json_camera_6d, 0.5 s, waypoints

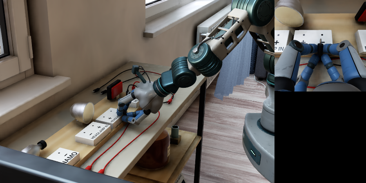R -39 74 1246, -68 50 54, 72 33 61, 16, tips 0 -19 157, 19 0 157, 0 16 156, -15 0 156. Base. Camera 576, 0 -93 -37
{"arm": {"position": [-0.039, 0.074, 1.246], "rotation": [-0.130, -0.799, 0.586, 0.723, 0.328, 0.608], "gripper": 0.016, "thumb": [0.000, -0.019, 0.157], "index": [0.019, 0.000, 0.157], "middle": [0.000, 0.016, 0.156], "ring": [-0.015, 0.000, 0.156]}, "base": [0.000, 0.000, 0.000]}

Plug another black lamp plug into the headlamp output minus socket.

{"arm": {"position": [-0.039, 0.060, 1.240], "rotation": [-0.201, -0.766, 0.611, 0.748, 0.283, 0.601], "gripper": 0.012, "thumb": [0.000, -0.016, 0.156], "index": [0.015, 0.000, 0.155], "middle": [0.000, 0.014, 0.155], "ring": [-0.014, 0.000, 0.155]}, "base": [0.000, 0.000, 0.000]}
